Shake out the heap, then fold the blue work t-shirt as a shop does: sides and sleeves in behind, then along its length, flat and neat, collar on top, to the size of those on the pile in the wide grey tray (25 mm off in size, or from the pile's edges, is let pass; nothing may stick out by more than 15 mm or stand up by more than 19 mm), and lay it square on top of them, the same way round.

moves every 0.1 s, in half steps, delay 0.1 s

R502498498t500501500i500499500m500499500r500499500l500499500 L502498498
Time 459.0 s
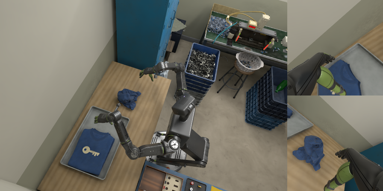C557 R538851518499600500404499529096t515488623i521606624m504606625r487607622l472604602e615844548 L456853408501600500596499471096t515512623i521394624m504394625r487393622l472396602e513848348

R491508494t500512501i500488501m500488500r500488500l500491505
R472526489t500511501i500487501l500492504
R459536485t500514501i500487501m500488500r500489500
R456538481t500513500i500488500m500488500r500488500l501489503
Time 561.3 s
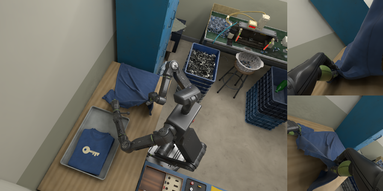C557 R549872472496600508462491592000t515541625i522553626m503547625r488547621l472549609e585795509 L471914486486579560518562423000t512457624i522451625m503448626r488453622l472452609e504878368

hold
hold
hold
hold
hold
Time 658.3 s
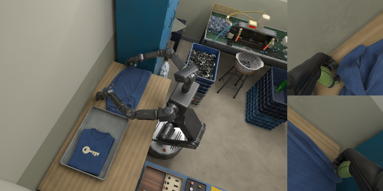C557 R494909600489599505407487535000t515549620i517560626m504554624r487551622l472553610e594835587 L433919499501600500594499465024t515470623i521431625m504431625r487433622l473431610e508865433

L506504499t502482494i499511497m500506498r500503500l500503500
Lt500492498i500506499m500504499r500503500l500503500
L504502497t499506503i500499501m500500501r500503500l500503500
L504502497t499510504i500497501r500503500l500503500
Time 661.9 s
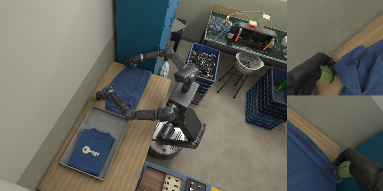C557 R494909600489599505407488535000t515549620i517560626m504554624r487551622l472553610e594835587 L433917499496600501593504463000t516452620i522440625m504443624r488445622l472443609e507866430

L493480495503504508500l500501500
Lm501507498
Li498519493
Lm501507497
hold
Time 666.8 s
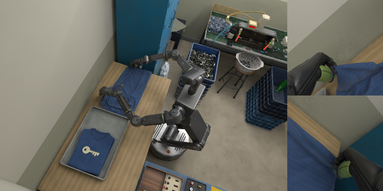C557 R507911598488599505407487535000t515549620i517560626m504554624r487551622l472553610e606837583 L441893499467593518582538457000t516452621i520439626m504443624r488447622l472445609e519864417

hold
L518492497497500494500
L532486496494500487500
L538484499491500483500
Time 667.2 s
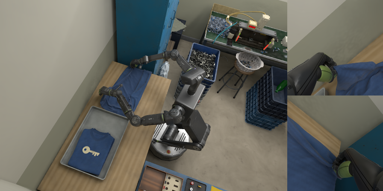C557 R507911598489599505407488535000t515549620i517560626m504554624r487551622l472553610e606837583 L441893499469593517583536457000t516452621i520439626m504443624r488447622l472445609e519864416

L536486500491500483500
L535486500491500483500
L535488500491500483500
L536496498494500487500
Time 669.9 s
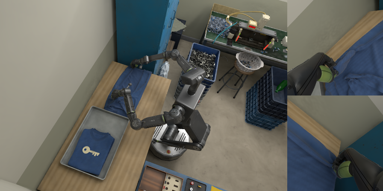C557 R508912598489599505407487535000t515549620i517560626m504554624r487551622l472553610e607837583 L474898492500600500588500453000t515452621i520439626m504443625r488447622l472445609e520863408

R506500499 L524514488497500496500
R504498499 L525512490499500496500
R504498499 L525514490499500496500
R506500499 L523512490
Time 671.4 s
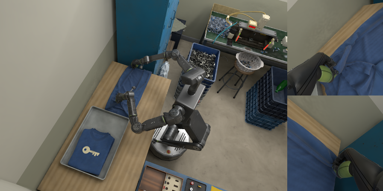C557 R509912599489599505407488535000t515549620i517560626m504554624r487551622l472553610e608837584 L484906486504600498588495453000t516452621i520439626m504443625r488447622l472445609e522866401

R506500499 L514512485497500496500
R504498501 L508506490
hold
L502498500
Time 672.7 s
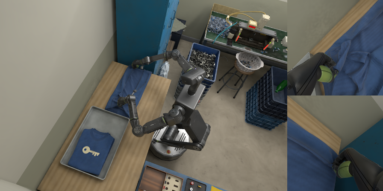C557 R511915599489599505407487535000t515549620i517560626m504554624r487551622l472553610e609838585 L489912480509600495588490454000t516452621i520439626m504443625r488447622l472445609e525868396

hold
hold
hold
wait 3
R504500499 L502502502497500496500
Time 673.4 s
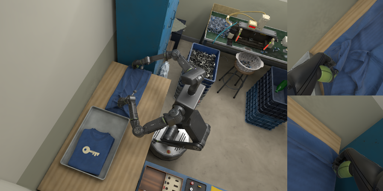C557 R511915599489599505407487535000t515549620i517560626m504554624r487551622l472553610e609838585 L489913480509599495588490454000t516452621i520439626m504443625r488447622l472445609e525868396

R504504499 L503508504495502493500
R504506497 L503510504495502493500
R504506497i502479491 L503510504497500492500
Rt503511494i503485494m501499499r500504500l500504500 Lt502488494i500514495m501503498r500497500l500497500
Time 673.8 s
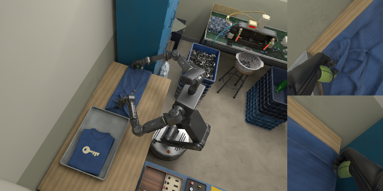C557 R511917599489599505407487535000t515549620i517560626m503554624r487551622l472553610e609839585 L489915481515599492587483454000t516452621i520439626m504443625r488447622l472445609e524868399

Rt501493502i504497498m501507501r500511500l500507500 Lt500506501i501503498m501496500r500492500l499491500
Rt500480504i504505499m501512501r500515500l499513500 Lt499519504i501495500m500491501r500490500l500491500
Rt498476504i501506499m500512501r500511500l501509500 Lt499522504i500494500m500491501r500492500l500493500
Rt499480503r500506500l501507500 Lt500518503i500493501r500493500l501493500
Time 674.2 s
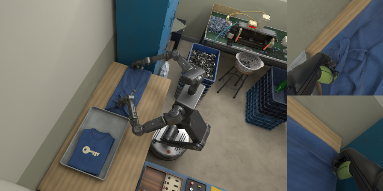C557 R512917599489599505407487535015t516534623i521563625m504564625r487565622l472564610e609839585 L490915481515599492587483454016t515467624i521436625m504436625r488437622l472436609e524868399

Rt499492501m500502501l501505499 Lt500507500i500497500
Rt500499500 Lt500501500
Rl500502500 L502498500
Rt500501500 Lt500499500
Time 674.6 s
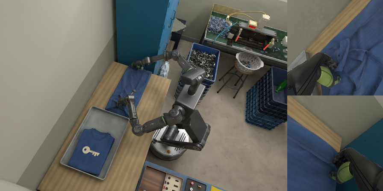C557 R512917599489599505407487535025t515527624i521566625m504566626r487566622l473569609e609839585 L490915481515599492587483454024t515473624i521434625m504433625r488433622l472431609e524868399

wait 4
R502496498 L502496500
R504486497 L506486497
R506476497 L509476494
R508470497 L511470492
R509468494t500495500i500505500m500505499r500505500l500505500 L511468496t500505500i500495500m500495500r500495500l500495500
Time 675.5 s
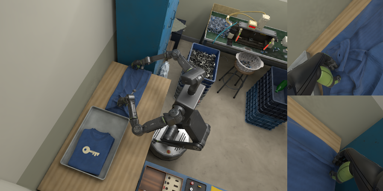C557 R512914599489599505407487535024t515527624i521566625m504566626r487567622l473569609e611837586 L491912480515599492587483454025t515473624i521433625m504433625r488433622l472431609e524867398

R518454485500506498500 L513452504501504506500e492478501
R524438477497514496500m500504500 L516436511504510509500
R529430470497518496500 L517428513506512511500m500499500
R530436472497516496500 L516434511508510511500
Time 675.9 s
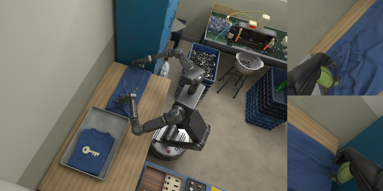C557 R516903595490599505409489541034t515523624i521571625m504571625r487571622l473574609e616829587 L493901482510599493585488449034t515478624i521429625m504429625r488428622l472426609e522863398

R519458482497510496500 L511458506505506507500
R507486493 L505486503
L500498502500502500500
hold
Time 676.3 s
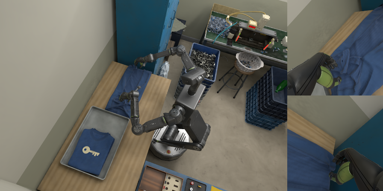C557 R519896592493600504412491547034t515522624i521571625m504571625r487571622l473574609e617826587 L494894483506600496584493446034t515478624i521429625m504429625r488428622l472426609e522861397

hold
R513496469500496500500 L500498510
R522494439500492500500 L494498525500502502500
R526496428500492498500 L493498532500504502500
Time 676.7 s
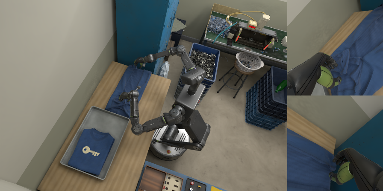C557 R521897588493600504411492545034t515522624i521571625m504571625r487571622l473574609e619825588 L494894485505600496583493445034t515478624i521429625m504429625r488428622l472426609e521861400

R524496429500492498500e504484497 L493500532502504502500
R524496429500492498500 L491500530502504502500
R524496429500490498500 L491498530502504502500
R524496429500490498500 L493498530502504502500
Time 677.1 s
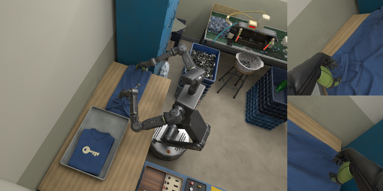C557 R526896573494600503408493539034t515522624i521571625m504571625r487571622l473574609e620822587 L492894492504600497582495443034t515478624i521429625m504429625r488428622l472426609e520862406

R526498428497492496500 L493498530500504502500
R524498429497492496500 L493498532500504502500
R524496429500492498500 L493500532502504502500
R524496431500490498500 L493500530502504502500
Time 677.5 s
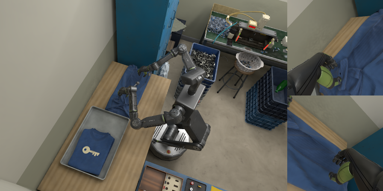C557 R531896558496600502406495533034t515522624i521571625m504571625r487571622l473574609e618821586 L490895499503600497580496440034t515478624i521429625m504429625r488428622l472426609e519863412

R526496428498490498500 L493498530
R524496429498492498500e477488486 L493498530501502504500
R524498429500492498500 L493500530503504504500
R524496429500492498500 L493498530502504502500
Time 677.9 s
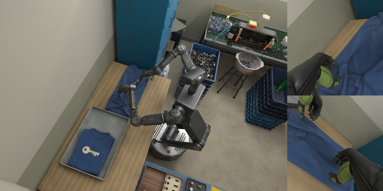C557 R537896542496600501404496527034t515522624i521571625m504571625r487571622l473574609e614819584 L488895506502600498579497438034t515478624i521429625m504429625r488428622l472426609e519863418

R524498431499492496500 L493498530502504502500
R524496429500490498500 L493498532502504502500
R526496428500490498500 L493500530500504502500
R524496431498492498500 L493498530500504502500
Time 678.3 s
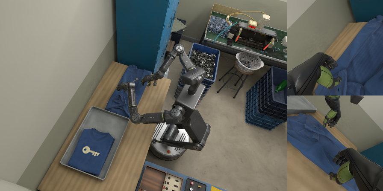C557 R542895527498600501402498520034t515522624i521571625m504571625r487571622l473574609e607818580 L486895513501600499577499436034t515478624i521429625m504429625r488428622l472426609e519862424

R523498435498492498500 L495498527502504502500
R515498457 L497498517
R507498484
hold
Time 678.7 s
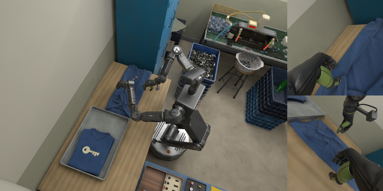C557 R546895516499600500401499516034t515522624i521571625m504571625r487571622l473574609e603817576 L484895518501600500575500434034t515478624i521429625m504429625r488428622l472426609e519862428

hold
L502498500
hold
R500498500
hold
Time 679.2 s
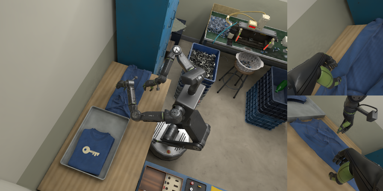C557 R546895516499600500401499516034t515522624i521571625m504571625r487571622l473574609e603817576 L484895518500600500575500434034t515478624i521429625m504429625r488428622l472426609e519862428

hold
hold
Lt504498500i500496501m500499500
Lt529484497i501481500m500488502r500495501l500499500
Lt548464485i503453491m500465503r498475501l497492499
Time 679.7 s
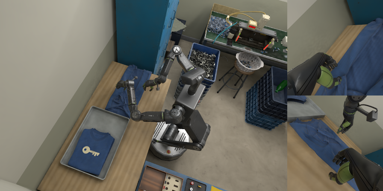C557 R546895516499600500401499516034t515522624i521571625m504571625r487571622l473574609e603817576 L484895518500600500575500434035t523474625i521422626m504426626r488427622l472426609e519862428

Lt547446468i504443479m500438490r497453495l493479496
Lt520439457i504454476m500440481r496442481l490464486
Lt492449461i503473480m501456476r497454476l492466482
Lt489473478l495476483
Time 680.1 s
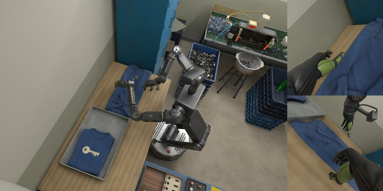C557 R546895516499600500401499516034t515522624i521571625m504571625r487571622l473574609e603817576 L484895518500600500575500434034t568408582i526362603m504356611r483366608l463392598e519862428

Lt489488491i501494494m500490491r499489490l498487489
Lt495496498l498493493
L504506487503498506500t496498500l499496496
L510524468508494513500
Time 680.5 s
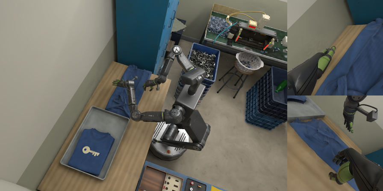C557 R546895516499600500401499516034t515522624i521571625m504571625r487571622l473574609e603817576 L484896517499600501576502434029t557396573i527356597m504346602r482355598l460378586e519863426

R502498500 L515538450513492516500t500501501e507532428
L517540446513494518500t499500501
L517540448513494518500
L517542450513492518500
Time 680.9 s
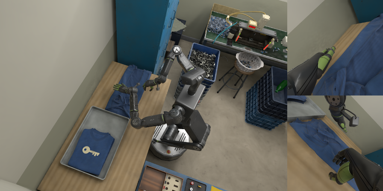C557 R546895516499600500401499516034t515522624i521571625m504571625r487571622l473574609e603818576 L487905506485598510578518440030t556396574i527356597m504346602r482355598l460377585e522870410

L517542450513492518500t501500500
L517542448513492518500
L518546452516492520500t499500500
L520556462516492522500t497499500
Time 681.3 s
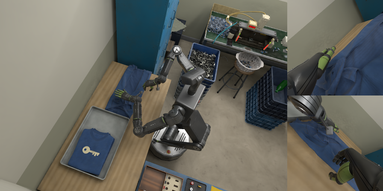C557 R546895516499600500401499516034t515522624i521571625m504571625r487571622l473574609e603818576 L490914496471594520577535447030t557397574i527356597m504346602r482355598l460377585e529878396

L518548474511494518500
L510522490t499500500
hold
hold
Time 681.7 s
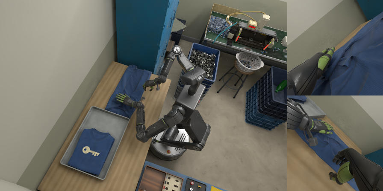C557 R546895516499600500401499516034t515522624i521571625m504571625r487571622l473574609e603818576 L492921493463590524576544452030t554396574i527356597m504346602r482355598l460377585e534883393

Lt501500500
hold
L502498500
L502502500
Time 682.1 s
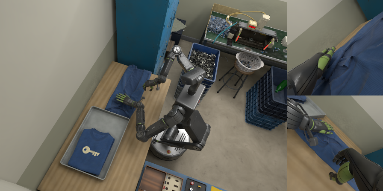C557 R546895516499600500401499516034t515522624i521571625m504571625r487571622l473574609e603818576 L492921493463590523576544451030t556396574i527356597m504346602r482355598l460377585e534883393

L502508500
L502512500
L502512500
L504512499
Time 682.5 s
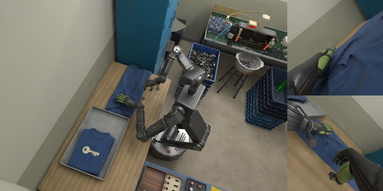C557 R546895516499600500401499516034t515522624i521571625m504571625r487571622l473574609e603818576 L492923493463590523576544451030t556396574i527356597m504346602r482355598l460377585e535884393

L504512499
L502512500
L502512500
L502512500
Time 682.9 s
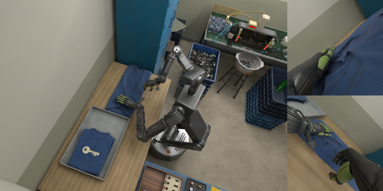C557 R546895516499600500401499516034t515522624i521571625m504571625r487571622l473574609e603818576 L492926493463590523576544451030t556396574i527356597m504346602r482355598l460377585e536886393

L502512500
L502510500
L502510500
L502512500
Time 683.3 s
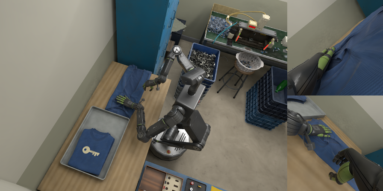C557 R546895516499600500401499516034t515522624i521571625m504571625r487571622l473574609e603818576 L492929493463590523576544451030t556396574i527356597m504346602r482355598l460377585e537887393

L502512500
L502510500
L502510500
hold
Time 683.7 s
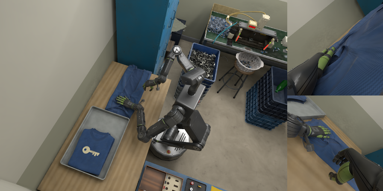C557 R546895516499600500401499516034t515522624i521571625m504571625r487571622l473574609e603818576 L492932493463590523576544451030t556396574i527356597m504346602r482355598l460377585e537888393

hold
L502498500
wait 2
L502504500
L502510500
L502512500
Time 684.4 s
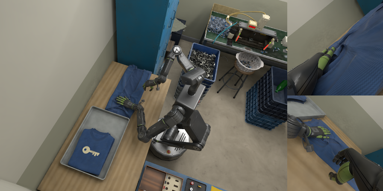C557 R546895516499600500401499516034t515522624i521571625m504571625r487571622l473574609e603818576 L492933492463590523576544451030t556396574i527356597m504346602r482355598l460377585e538889393

L502510500m500500499
L502508500
L502508500
L502508500
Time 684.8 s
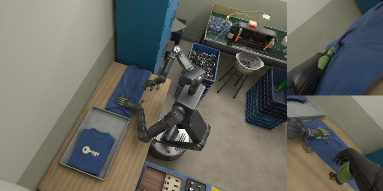C557 R546895516499600500401499516034t515522624i521571625m504571625r487571622l473574609e603818576 L492935492463590523575544451030t556396574i527356597m504346601r482355597l460377585e539890394

L502508500m501500500
L502510500i500501501r500501500
L502510500t500501501l500501501
L504512499m500501501
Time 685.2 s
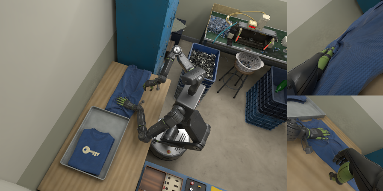C557 R546895516499600500401499516034t515522624i521571625m504571625r487571622l473574609e603818576 L492936493462589524575545452030t556395573i527356596m505346601r482355597l460377585e539890394

L504514499
Li500502501
L504514497
Lt502502502i500502502m500501502r500501501
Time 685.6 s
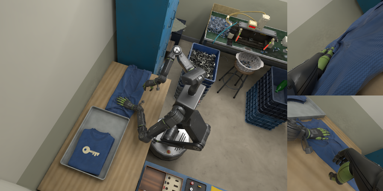C557 R546895516499600500401499516034t515522624i521571625m504571625r487571622l473574609e603818576 L492936493462589525575545452029t554395573i527356596m505346601r482355597l460377585e539891394

hold
Lm500502502
Lt502502502r500501502
L500498500500500500500
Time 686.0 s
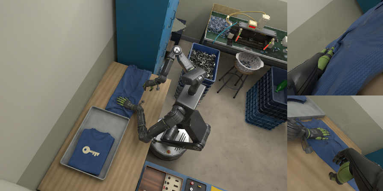C557 R546895516499600500401499516034t515522624i521571625m504571625r487571622l473574609e603818576 L492936493462589525575545452029t555396574i527356596m505346602r483355597l460377585e539891394

L502486500498500498500t503502502
L504468499i499501502
L506450501495500497500i499500501
R504498499 L508444501495500495500t499499499i500499499m500499500r500499499
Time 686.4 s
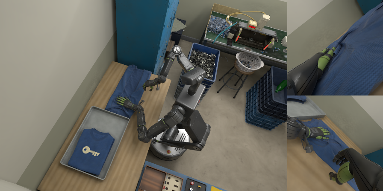C557 R546895516499600500401499516034t515522624i521571625m504571625r487571622l473574609e603818576 L492932493463590524576544451030t557398576i527357598m505348603r483356599l460378585e537888393

L509444503493502493500m500499499
L507444505492502491500t498499499
L505458505495502493500e479474506
L504480501
